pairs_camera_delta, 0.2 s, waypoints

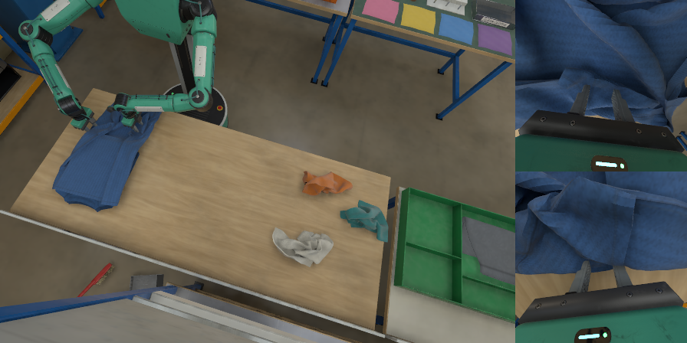R -893 -234 1424, -7 37 93, -28 88 -37, 38. L -651 -246 1438, -7 37 92, 27 -88 38, 40. Base. Camera 2123, 8 -37 -93

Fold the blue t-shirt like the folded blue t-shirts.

R: position x=+0 y=+2 z=+2 rotation rx=-0.2 ry=+0.0 rz=+0.0 | L: position x=-1 y=+0 z=+3 rotation rx=-0.2 ry=-0.4 rz=+0.1 grip=-3 | base forward=+0 left=+0 turn_left=+0.0
